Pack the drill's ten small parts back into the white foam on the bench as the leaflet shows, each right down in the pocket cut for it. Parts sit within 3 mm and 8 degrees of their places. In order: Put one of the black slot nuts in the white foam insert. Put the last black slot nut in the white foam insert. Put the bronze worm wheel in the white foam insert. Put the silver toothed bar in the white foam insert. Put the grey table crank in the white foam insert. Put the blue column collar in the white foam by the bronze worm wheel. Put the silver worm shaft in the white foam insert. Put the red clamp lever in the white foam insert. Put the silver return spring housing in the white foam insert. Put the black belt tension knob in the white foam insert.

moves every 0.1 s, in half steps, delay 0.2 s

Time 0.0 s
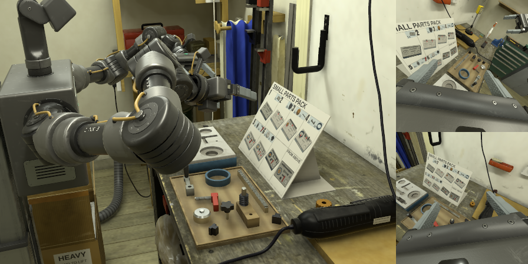C522 R520587508568543560573466441110e482567408 L499601628555539426425484436110e406605682

hold
R500496500 L500496500
R500486500e500486500 L500486500e500486500
R500472500e500472500 L500472500e500472500
R499458498e500460500 L500458500e500460500
R499448498e500454500 L497450499e502452499
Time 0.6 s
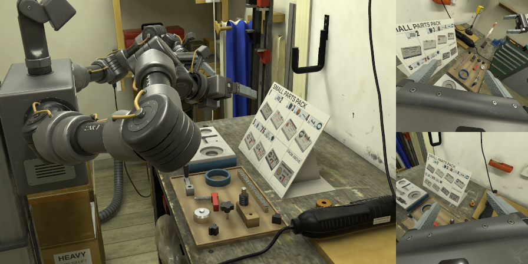C522 R520585508568543560573466441110e482566408 L499599628555539426425484436110e406604682

R500442500e498448501 L499442498e503448501
R500450500e498452501 L500450500e503452501
R500462500e500460500 L500462500e500460500
R500464500e502460499 L500462500e500462500
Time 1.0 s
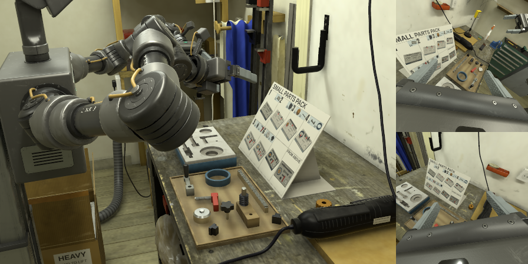C522 R520573508568543560573466441110e481554408 L499588628555539426425484436110e407592682

R500454500e500454500 L500454500e500454500
R497452499e500454500 L500452500e500454500
R497456499e500458500 L499458498e500456500
R500458500e500458500 L499458498e500458500
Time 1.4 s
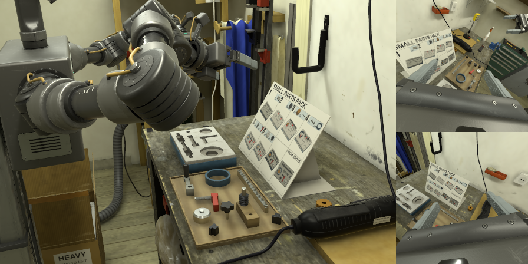C522 R520565508568543560573466441110e481546408 L499579628555539426425484436110e407583682

R500460500e500458500 L500460500e500458500
R500458500e500456500 L501456502e500458500
R500458500e500458500 L500458500e500458500
R500458500e500460500 L499458498e500458500
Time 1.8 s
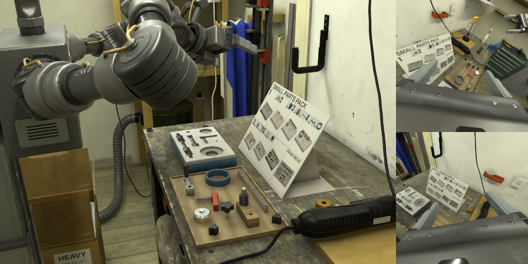C522 R520557508568543560573466441110e481539408 L499572628554539426425484436110e407577682

R500466500e502464499 L497468499e497464499
R500482500e502474499 L498482501e496476501
R500494500
hold
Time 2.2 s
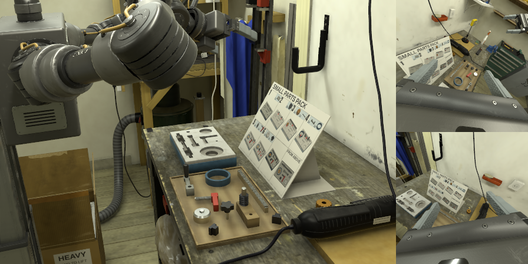C522 R520550508568543560573466441110e482531408 L498564628554539426425484436110e407569682

hold
hold
hold
hold
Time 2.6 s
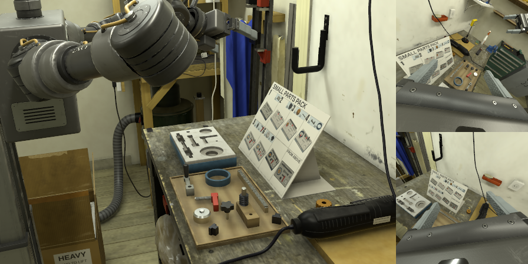C522 R520550508568543560573466441110e482530408 L499564628554539426425484436110e406568682

B500500494
B500500484
B500500471
R501500494 L503498493 B500500460
B500500450
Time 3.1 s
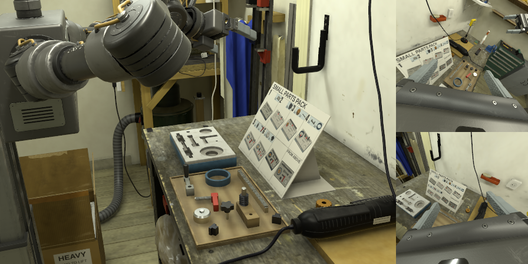C522 R519550505570543558572466439110e480530406 L501564625552539424423484438110e409568682

R500500493 B500500441
L501500497 B500500434
B500500426
R497498499 L499500498 B500500422
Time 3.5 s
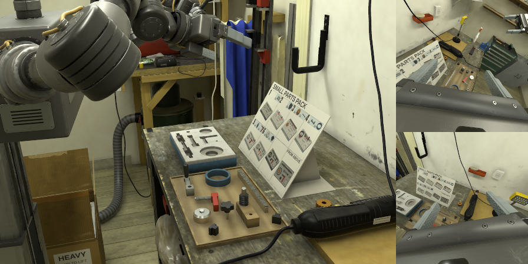C522 R513550479579543544560466427110e455530389 L517564601538539416413484453110e438568673

B500500420
B500500418
R499500498 L499498498 B500500417
B500500421
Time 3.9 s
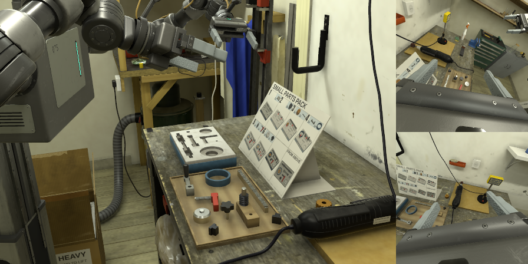C522 R501550453586543528544466417110e431530378 L529564571521539410406484471110e462568661

B500500425
B500500432
B500500439
L501500504 B500500447
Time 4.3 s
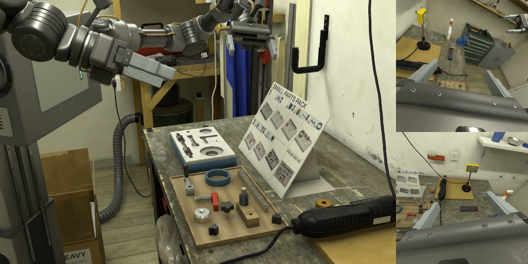C522 R481550427590543508524466409110e395530369 L535564536500539408401484493110e491568638

B500500457
R502500503 L501500504 B500500468
B500500479
hold
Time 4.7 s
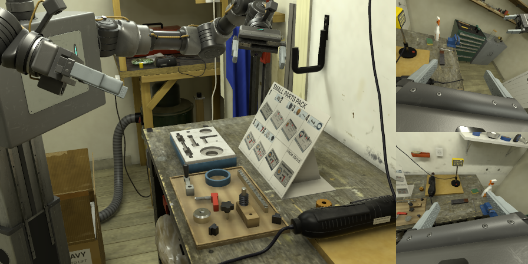C522 R466550413590543495511466407110e370530369 L535564513487539409402484507110e506568619

R503498505 L502500506
hold
hold
R499500498
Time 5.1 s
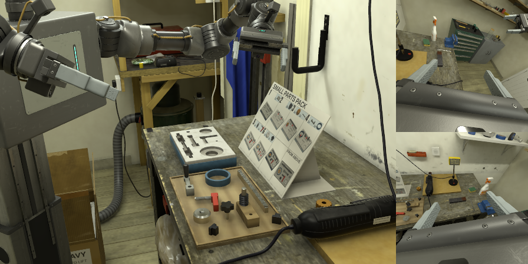C522 R463550411590543493509466406110e365530369 L535564510485539409402484510110e510568614

hold
hold
hold
hold
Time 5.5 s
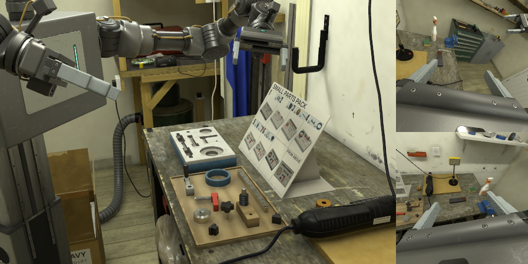C522 R464550411590543493509466406110e365530369 L535564510485539409402484510110e510568614

L501502502502500499500
L503508501504502499500
L503522498511504498500
L505540497515506497500
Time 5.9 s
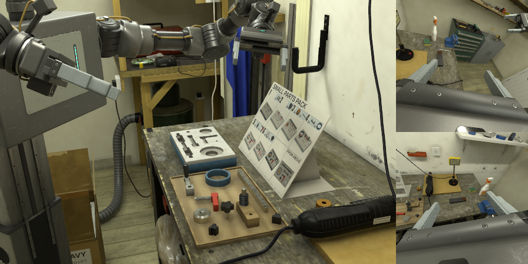C522 R464550412590543493509466406110e365530369 L535565510485540409402485510110e510567614

L508562497521506496500e510480486
L511582498526508495460e511476483
L513596498532510493460e514468474
L515602497533512492460e517464464
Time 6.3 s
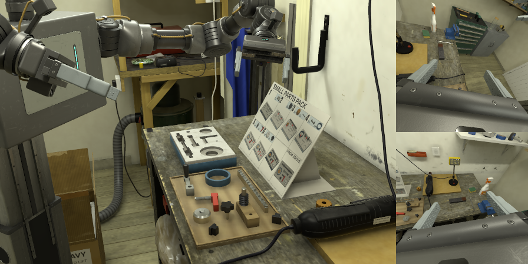C522 R464550411590543493509466406110e365530369 L536574510482550416402485512110e511565612

L514604496534512489500e518464459
L516602494535512488460e519466449
L514602496537512487463e516468441
L516604499537510487500e520480436
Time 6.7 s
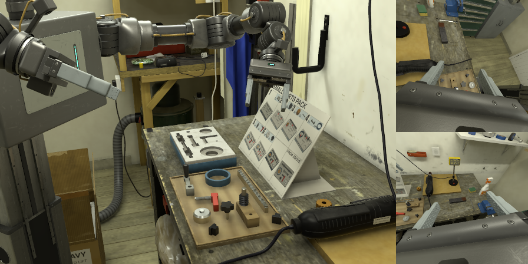C522 R464549411590543493509466406110e365529369 L539595509479569431402488517074e514559605

L515602497534510487500e516486434
L515604497534512487500e512490425
L515602497535512484500
L517600496534512482500
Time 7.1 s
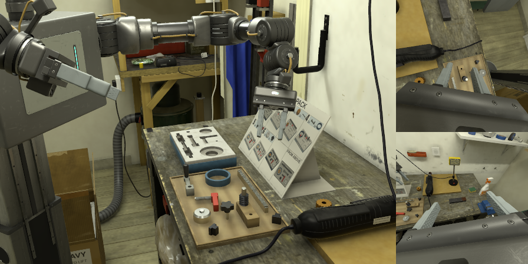C522 R464550411590543493509466406110e365530369 L542616508481585452403491523044e518554593

L514604496534512482500
L514604496534512482500
L514604496532510483500
L512604497528510484500
